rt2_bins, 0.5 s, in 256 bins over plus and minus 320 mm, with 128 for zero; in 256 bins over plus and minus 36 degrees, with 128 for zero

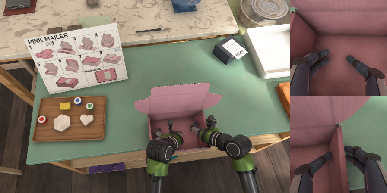R 597 -108 896, 67 -4 -74, -5 -100 2, 28, tips 0 -24 145, 12 21 146, -12 22 146. L 580 61 882, 55 6 -84, -5 -99 -11, 39, tips 0 27 145, 12 -30 147, -12 -30 146. Base. Camera 318 165 1828, 44 -3 -90, -12 -99 -3

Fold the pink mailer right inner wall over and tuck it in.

0 128 126 129 158 126 154 245 128 131 127 128 126 127 128 125 127 128 128 128 128 128 128 135 128 130 128 128 128 128 128 128 129 128 128 128
